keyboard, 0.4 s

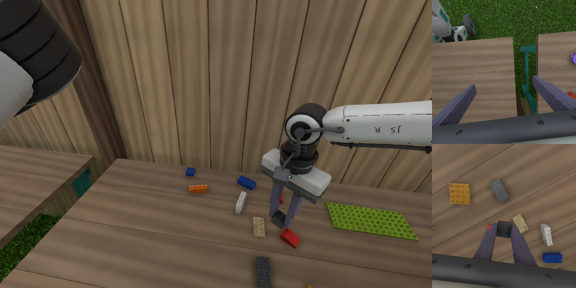R 160 428 317, 0 100 0, -69 0 73, 30. L -470 296 222, 0 100 0, -99 0 11, 128. Base. Camera 552, 0 56 83, 100 0 0

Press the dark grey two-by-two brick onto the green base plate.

R> d89 f5 w23 e15 x30
